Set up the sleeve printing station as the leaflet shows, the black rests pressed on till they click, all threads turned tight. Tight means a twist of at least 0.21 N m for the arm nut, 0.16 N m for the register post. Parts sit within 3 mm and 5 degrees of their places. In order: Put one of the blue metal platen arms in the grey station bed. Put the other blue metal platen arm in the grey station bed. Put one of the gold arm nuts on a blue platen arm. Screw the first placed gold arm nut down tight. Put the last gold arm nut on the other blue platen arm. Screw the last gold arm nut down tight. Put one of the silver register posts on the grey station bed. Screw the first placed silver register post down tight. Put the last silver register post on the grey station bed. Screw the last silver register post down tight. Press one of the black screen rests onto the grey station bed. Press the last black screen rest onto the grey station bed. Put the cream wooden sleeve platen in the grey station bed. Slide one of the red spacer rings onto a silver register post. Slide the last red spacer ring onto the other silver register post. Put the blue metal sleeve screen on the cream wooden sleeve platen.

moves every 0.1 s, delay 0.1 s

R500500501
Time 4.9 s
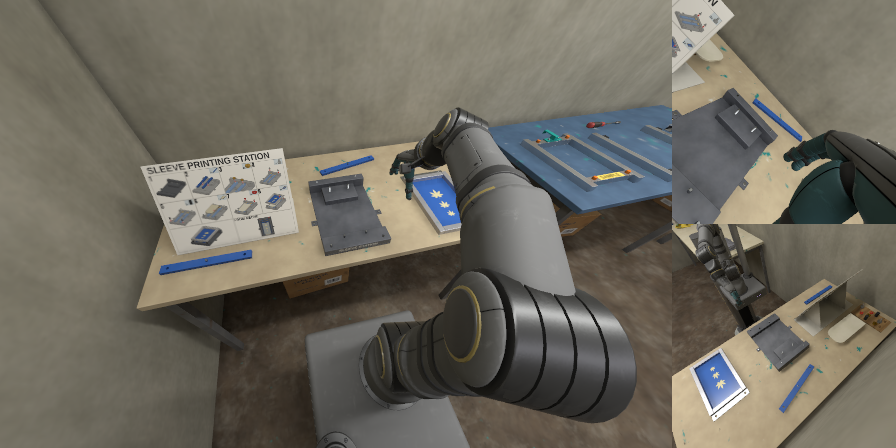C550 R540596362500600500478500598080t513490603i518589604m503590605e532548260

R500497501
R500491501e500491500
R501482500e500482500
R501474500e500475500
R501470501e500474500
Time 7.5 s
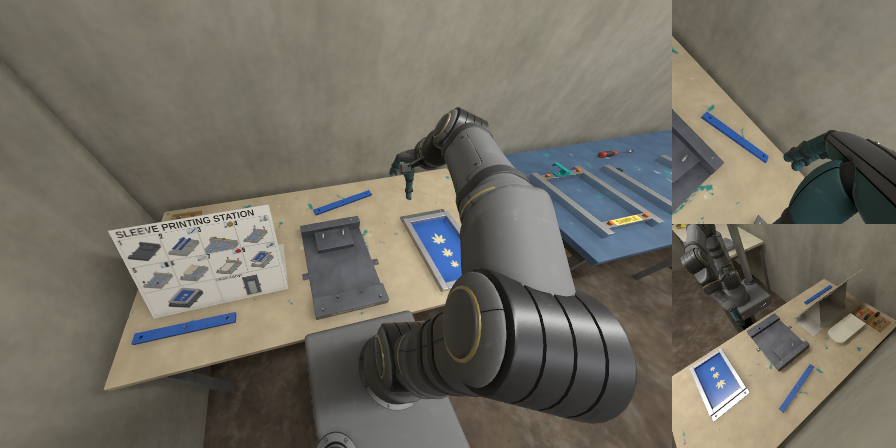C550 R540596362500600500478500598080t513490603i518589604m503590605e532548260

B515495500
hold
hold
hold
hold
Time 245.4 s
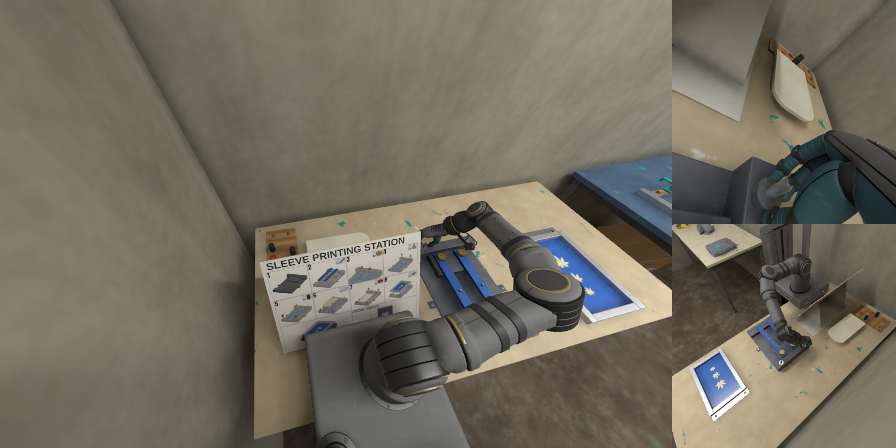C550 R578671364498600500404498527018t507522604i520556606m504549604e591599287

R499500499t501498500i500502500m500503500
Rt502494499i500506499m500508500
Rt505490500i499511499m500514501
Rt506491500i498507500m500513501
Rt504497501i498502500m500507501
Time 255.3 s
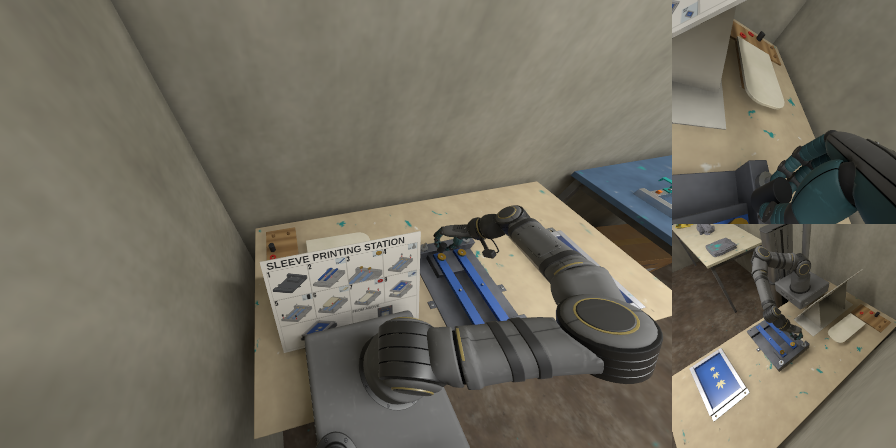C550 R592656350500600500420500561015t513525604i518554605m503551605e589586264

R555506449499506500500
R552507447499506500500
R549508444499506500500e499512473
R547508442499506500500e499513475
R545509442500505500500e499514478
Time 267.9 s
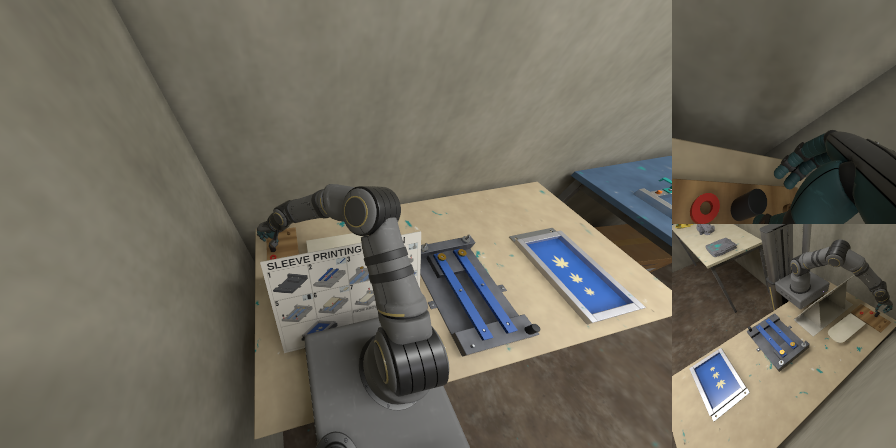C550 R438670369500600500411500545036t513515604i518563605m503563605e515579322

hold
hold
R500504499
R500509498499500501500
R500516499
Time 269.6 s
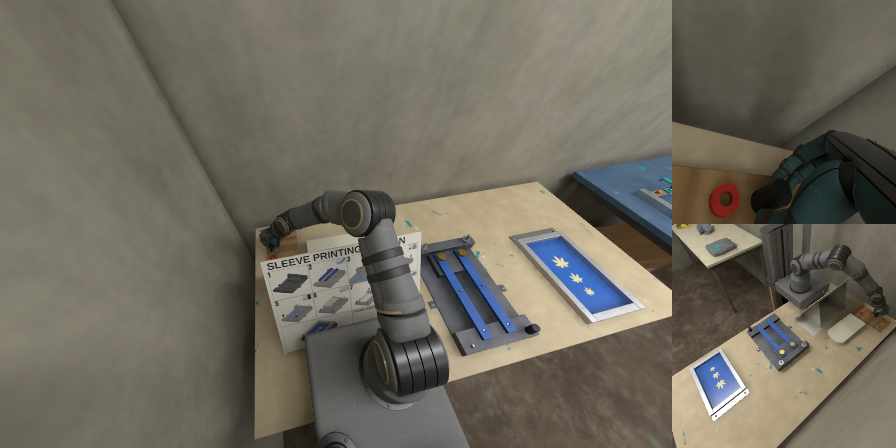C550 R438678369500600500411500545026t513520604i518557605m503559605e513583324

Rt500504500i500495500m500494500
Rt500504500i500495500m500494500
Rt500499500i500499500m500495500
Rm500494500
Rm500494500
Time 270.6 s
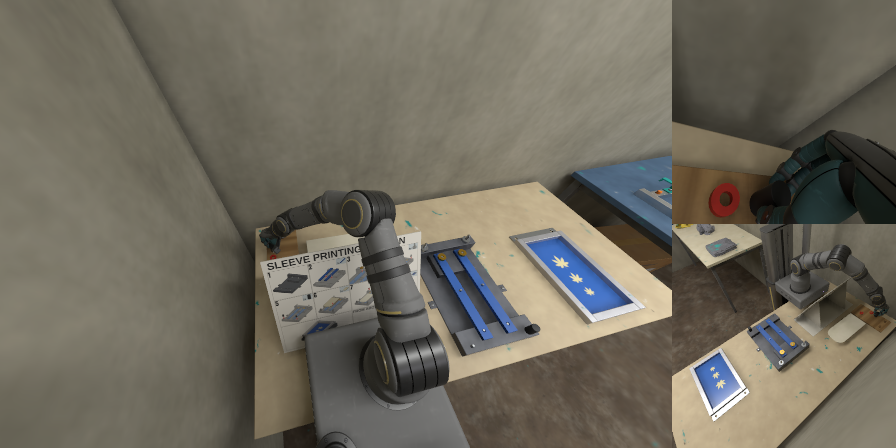C550 R438678369500600500411500545016t513523604i518552605m503550605e513583324

hold
hold
hold
hold
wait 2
Re495497497
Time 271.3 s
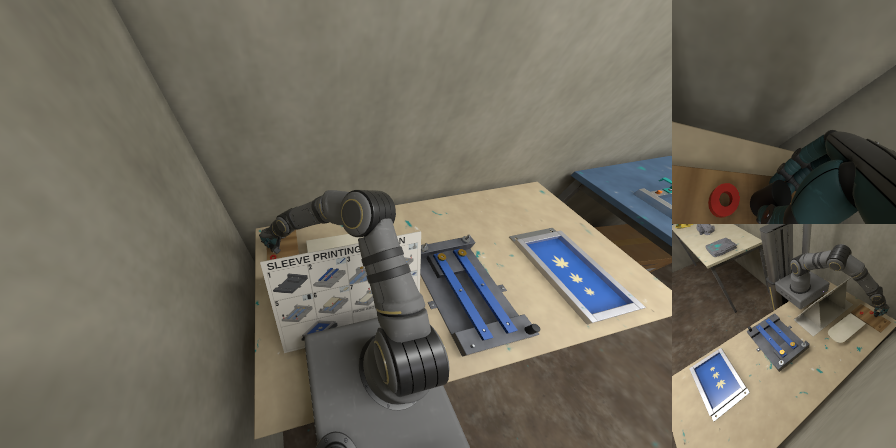C550 R438678369500600500411500545016t513523604i517552606m504550605e513583324

hold
Re490495494
hold
R501493501e493493493
R502481502
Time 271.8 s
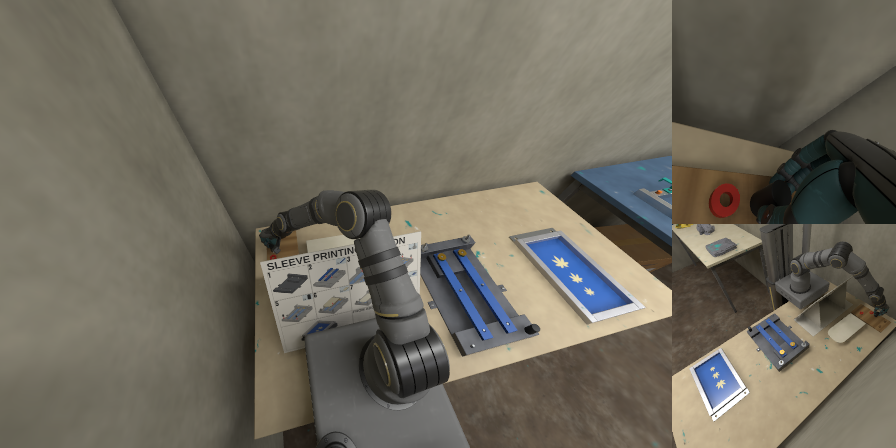C550 R438677369500600500411500545016t512523604i517552606m504550605e511581322

R509470509
R522467523
R538470535
R553478540500501500500
R564485535
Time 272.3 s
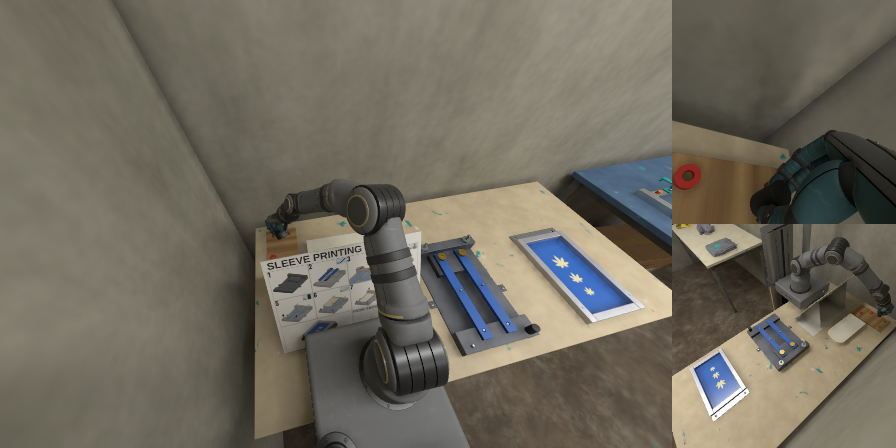C550 R449665379500600500411500545016t512523604i517552606m504550605e520576321

R571491523
R575494513
R577495507
R577496502
R577497497t501509498i500494498m500497499
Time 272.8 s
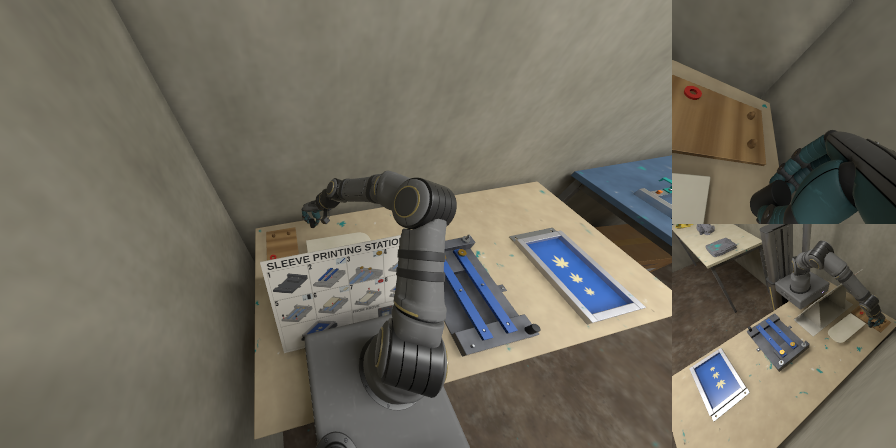C550 R479662386499600500411499546016t512523604i517552606m504550605e537574321

R576497491t501510498i500493498
R575498485t501511497i500492497m500496498
R573498477
R570499470499501500500
R568500465
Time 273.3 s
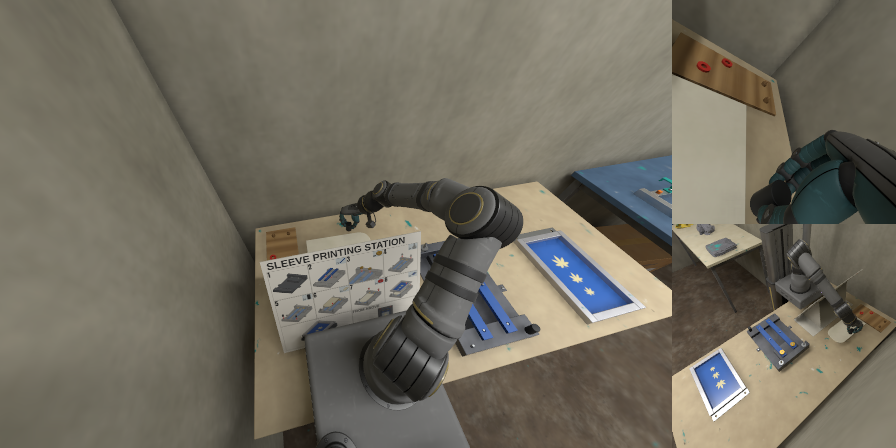C550 R513661379499600500411499546015t513523604i518551605m504549605e558571310

R567500463
R567501462e522491461
R567500462e518493461
R567501462
R567500462
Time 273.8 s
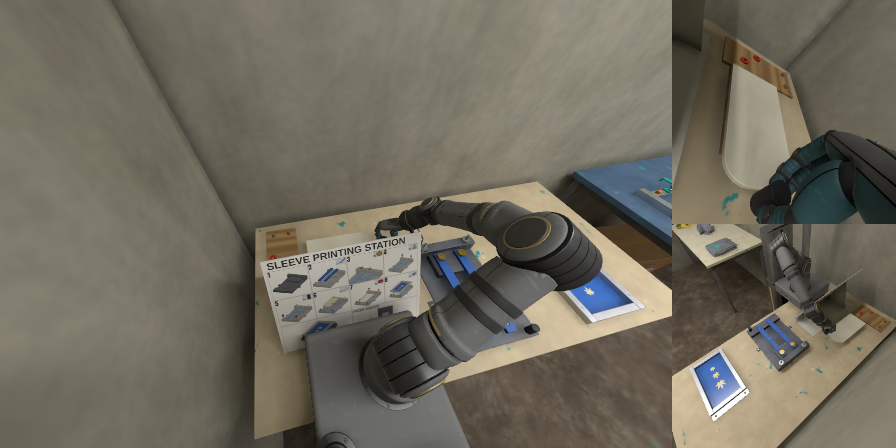C550 R543661363499600500412499547015t513523604i518551605m504549605e571568292

R566501460
R564501458
R560501453
R553501447
R545502440
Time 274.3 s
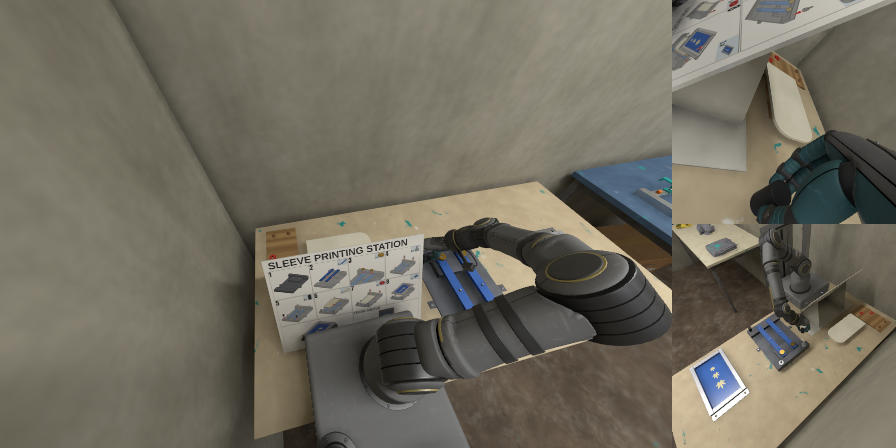C550 R574661340499600500412499547015t513523604i518551605m504549605e576567273

R535502434499501499500
R527503430
R521503428
R518503429
R516502433
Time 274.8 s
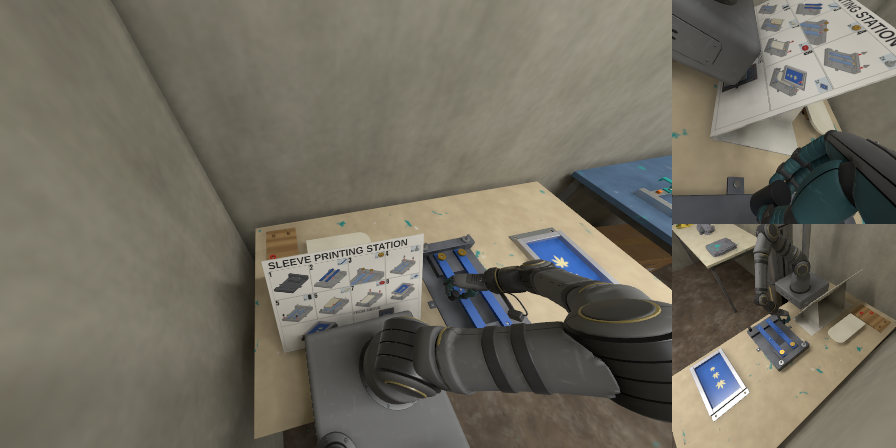C550 R587662309500600500412500548015t513523604i518551605m504549605e571563258

R514502440
R513502448
R510505458
R508509470
R504511482t501508499i500495499m500498500
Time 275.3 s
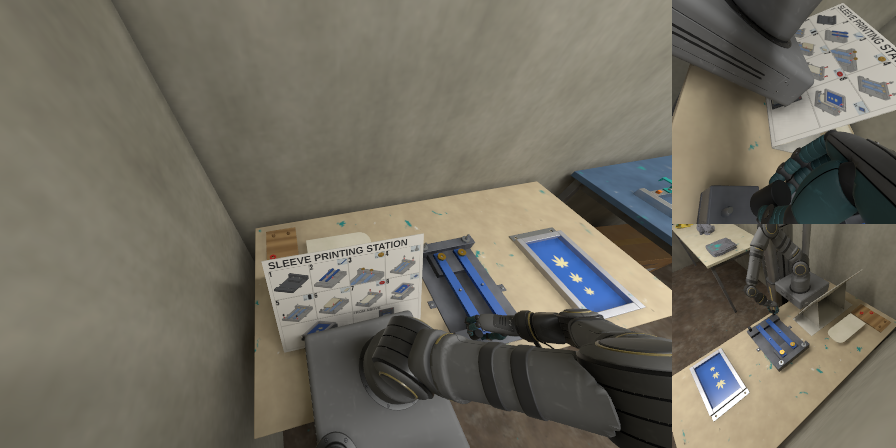C550 R592664286500600500412500548015t513523604i518551605m504549605e568563250

R502508492
hold
Rm500498499
hold
hold
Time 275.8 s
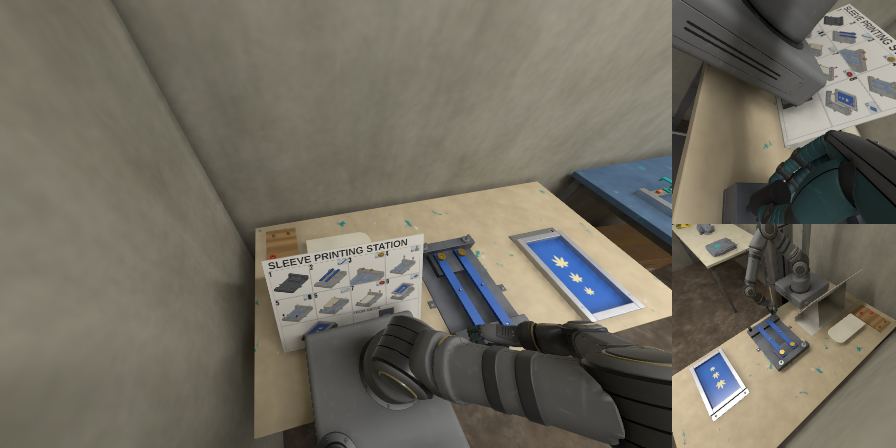C550 R593667284500600500412500547015t513523605i519552606m503550606e569564249

hold
hold
R499500502
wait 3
R499502502
R499506503
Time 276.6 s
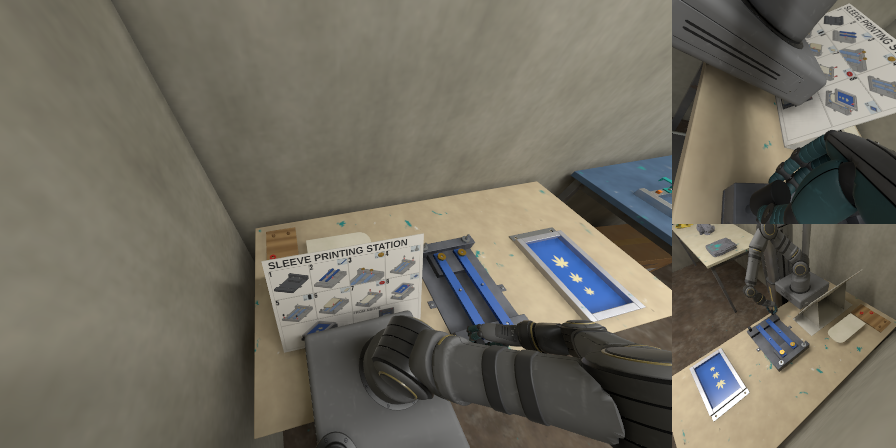C550 R593667284500600499412500547015t513523605i519552606m503550606e569564249

R499510503
R500513502
R500511501
R500507501
hold
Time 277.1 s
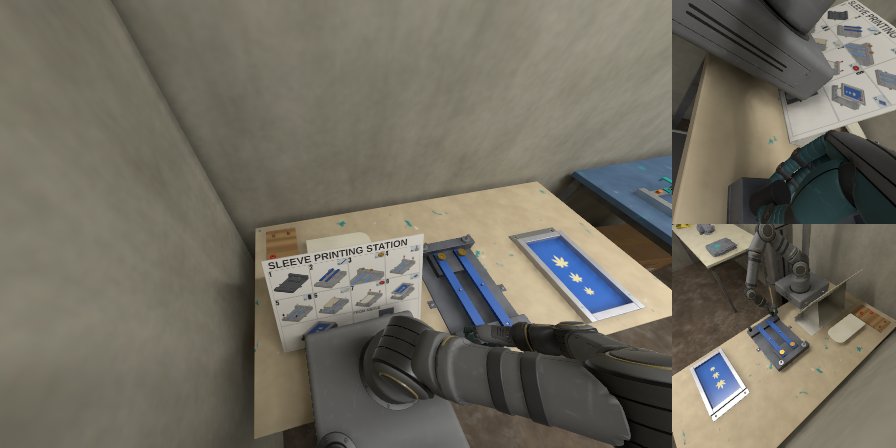C550 R593671285500600499412500547015t513523605i519552606m503550606e571566249

hold
hold
Rt503515495i499490496m500495498
Rt504525490i498483493m500492496
Rt504531486i498480491m501490495
R499501501
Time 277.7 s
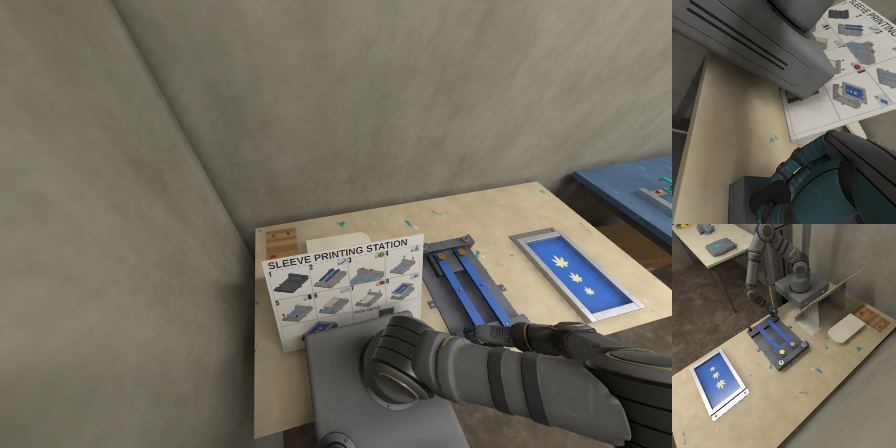C550 R593672285500600499412500547014t513523605i518551605m503549605e572567249

R499503501t504533485i499477489m501489495e502504495
R499506501t503532485e504505495
R499508501t504535483i498476488m500488495
R499510501t505538479i498473486m501488494
R499511501t505541476i498472485m501486493
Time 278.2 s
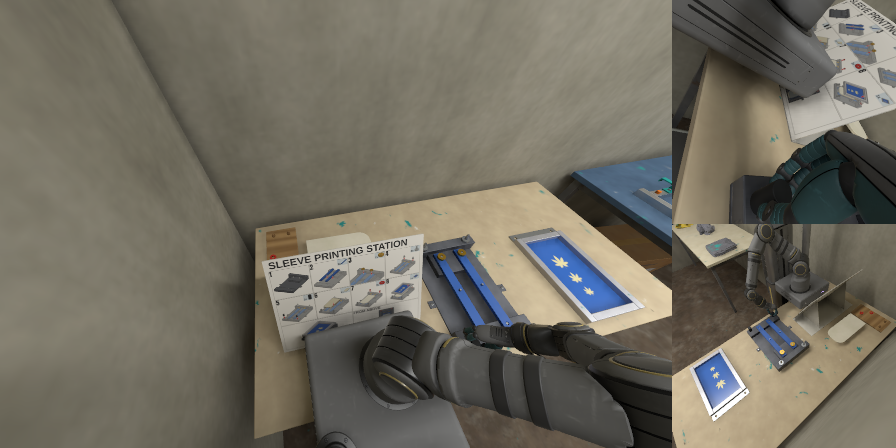C550 R593673285500600499412501547012t514524604i518551605m503547605e573568248

R499511501m501486492
hold
R499510500
R499506500
R499501499
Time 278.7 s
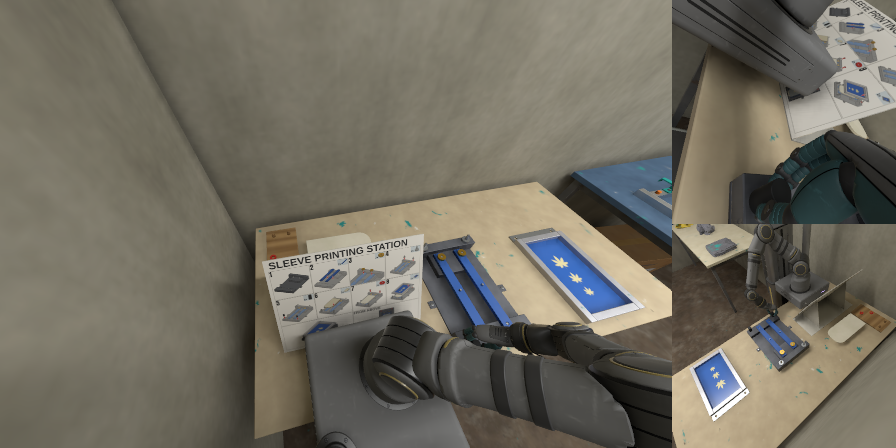C550 R593673285500600500412500548013t515523604i519550605m507548605e573568248

R499499499
R499497500
R499497500
hold
hold
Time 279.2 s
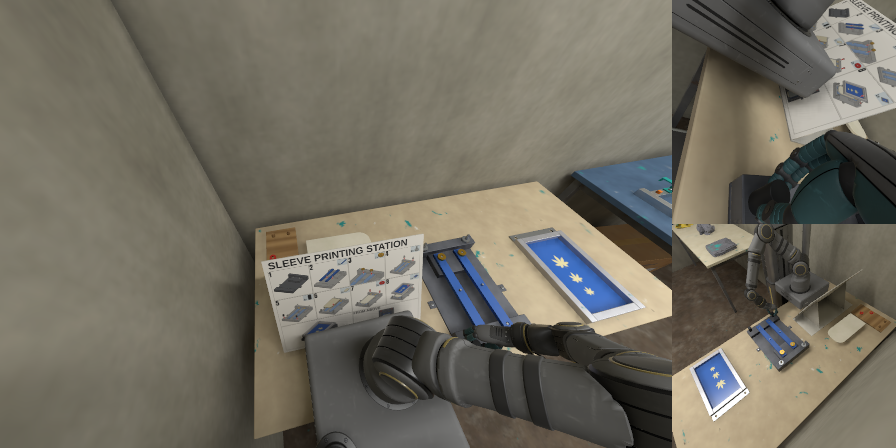C550 R593672285500600500412500548013t514523604i519550605m507548605e572568248

R499500501
hold
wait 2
Rt505538481i497477488m497485492
Rt502517495i498490496m498494497
Rt500499500i500501500m501501500
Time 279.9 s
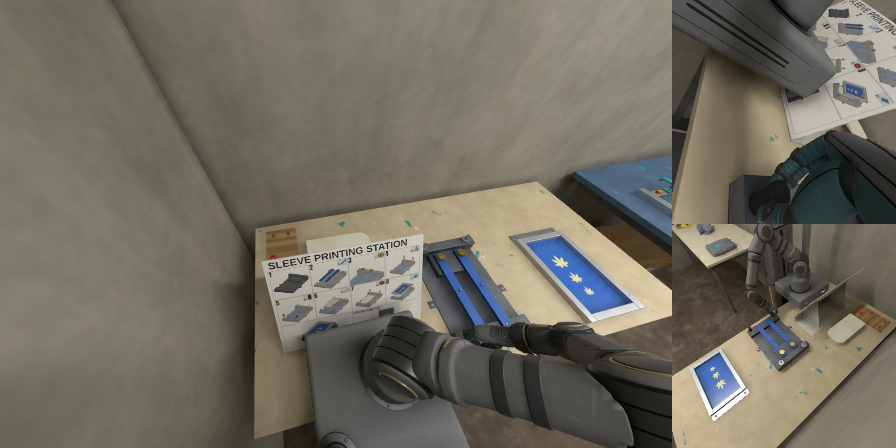C550 R593672285500600499412500548013t513523604i519549605m506548605e572568248

hold
R500499501t500499500i501502500m502503500
Rt500499500i500502500m501503500
Rt500497499i500504500m502506500
Rt500493499i499510500m500513500
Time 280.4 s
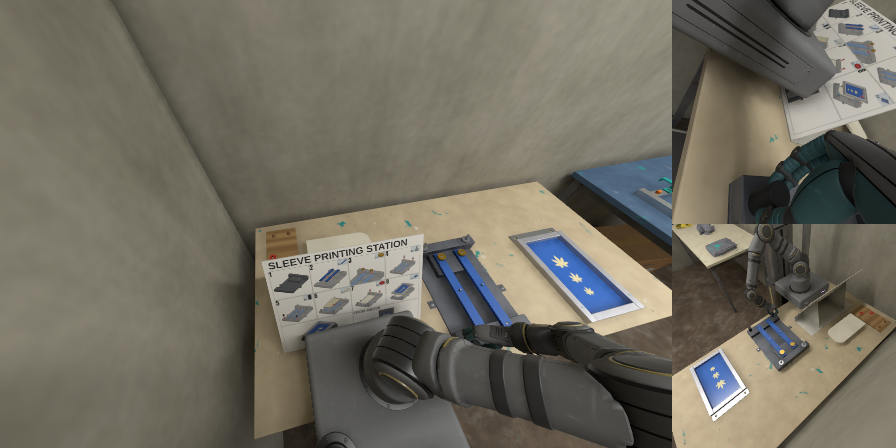C550 R593672285500600499412500547019t513520605i519552605m507551605e572568248

Rt500490500i500515501m499516500
Rt500487500i500518500m497518500
Rt500485500i499518500m497517500
hold
Rm498507500
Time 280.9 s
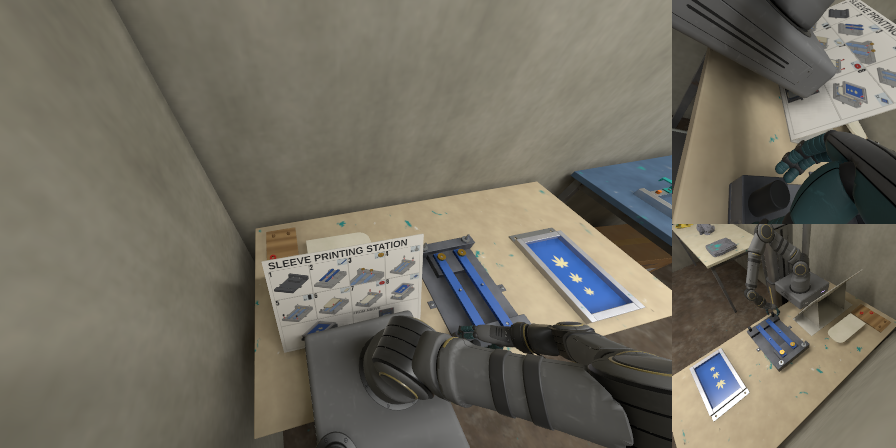C550 R593672285500600499412500547053t513506604i519572606m505572606e572568248

hold
hold
hold
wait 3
R499488502500501500500
R499474505499503499500
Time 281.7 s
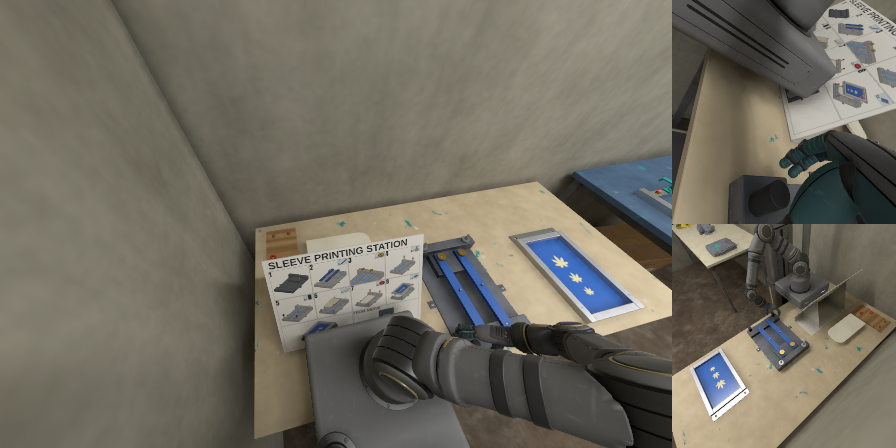C550 R593672285500600499412500548066t513499604i518579605m504579606e572568248

R497461519497511495500
R495455536494521491500
R493453550491529488500
R492454556489533486500
R491458559488535486500
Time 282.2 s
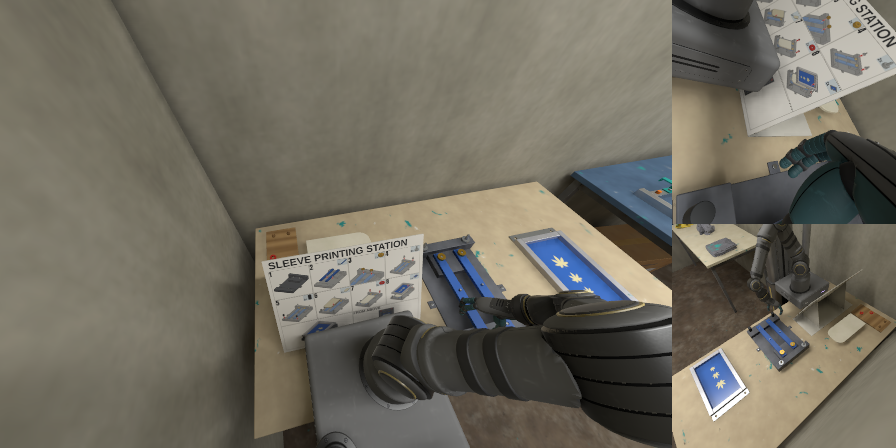C550 R592654298510599489429515569066t513499604i518579605m504579606e558555257

R490461559487535487500
R488465559487536488500
R487469557485535490500
R485475554485534492500
R485479551485534494500
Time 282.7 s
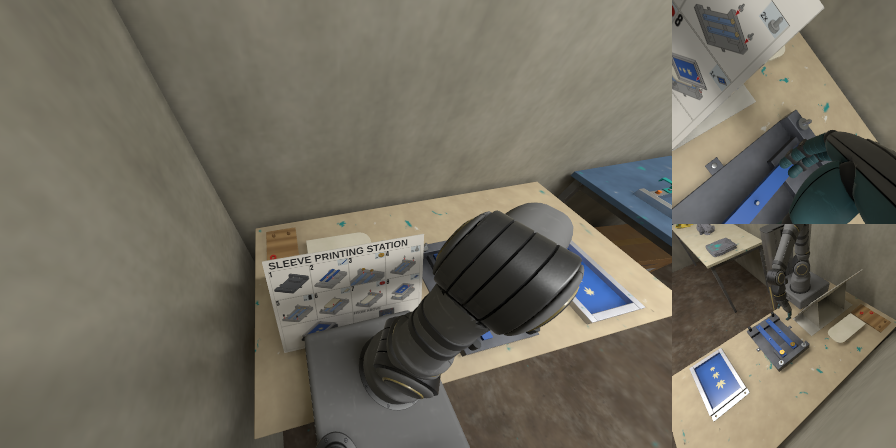C550 R587637322515590459478543588066t513499604i518579605m504579606e535548274

R483484549485534495500
R481490549483535497500
R478497547482536499500
R475504545481537501500
R470510542481536502500
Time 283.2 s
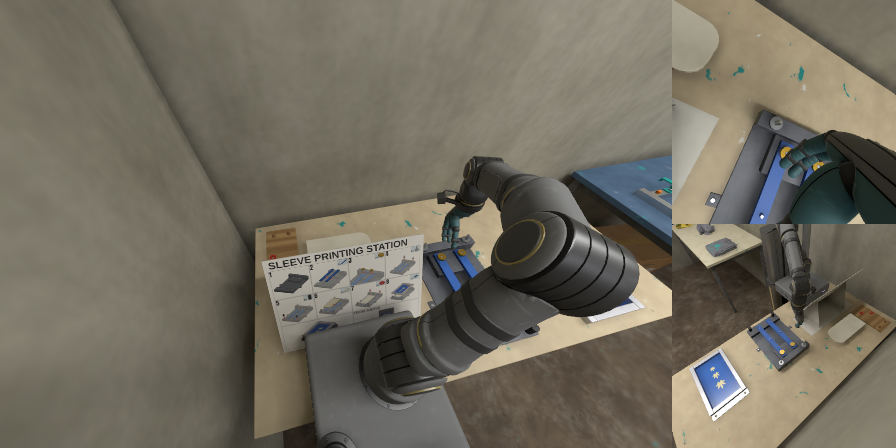C550 R576631345486574434528567568066t513499604i518579605m504579606e559557284

R467515539481536505500
R464520537483535507500
R462525534484535509500e511541545
R459530532485535511500e509542538
R457534530487535513500
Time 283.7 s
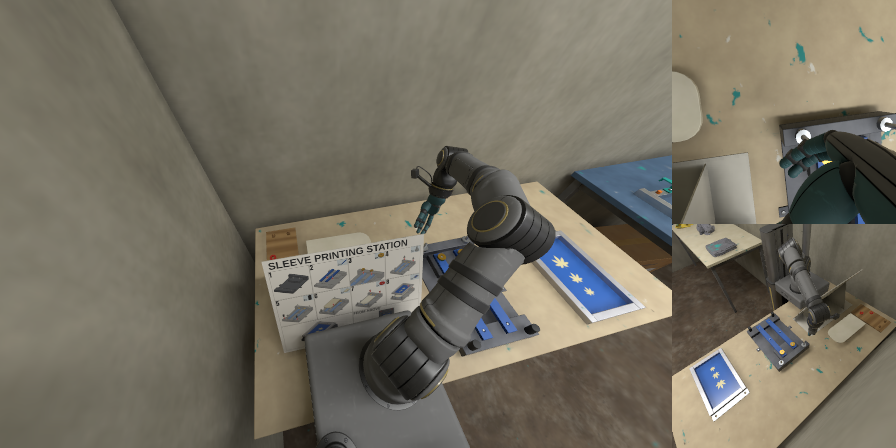C550 R558640361441550437546585525066t513499604i518579605m504579606e566575307

R457536527489534513500
R459535524490532513500
R463533520492529512500
R467530517493525511500
R474527513495519509500
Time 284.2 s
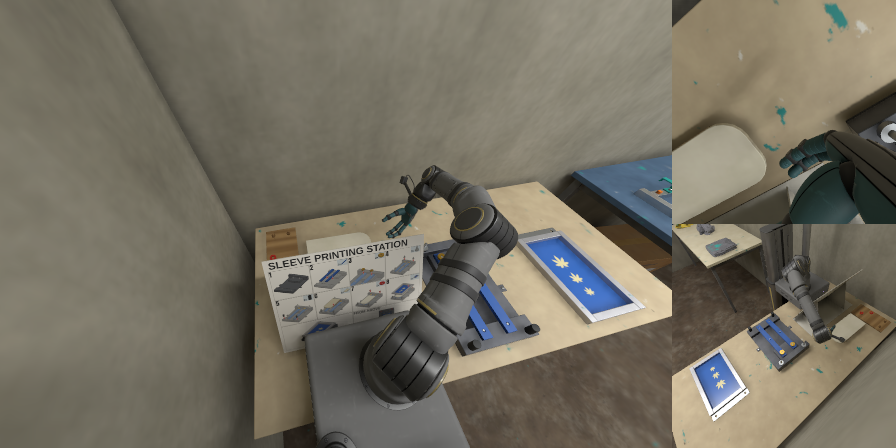C550 R541654372411529464534594494066t513499604i518579605m504579606e567586314

R483526509497513506500
R492520505499507503500
R497511502
hold
hold
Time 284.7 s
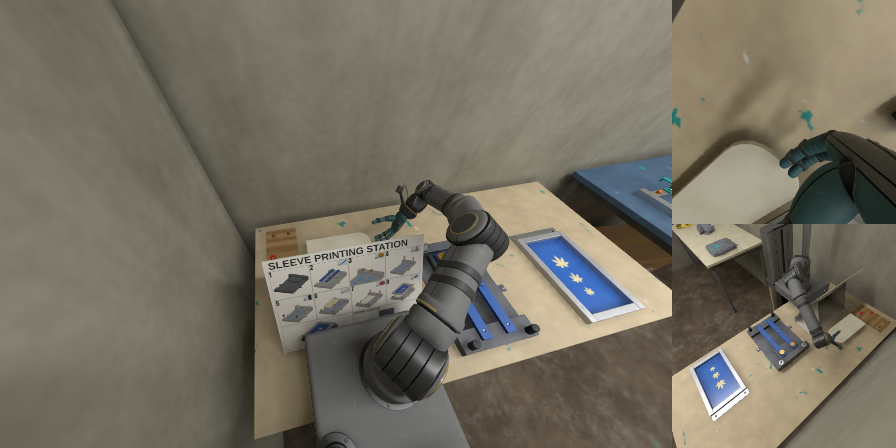C550 R535662375405521477525596485066t513499604i518579605m504579606e569593317

hold
hold
hold
R500499499
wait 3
Rt499509501
Rt499523501
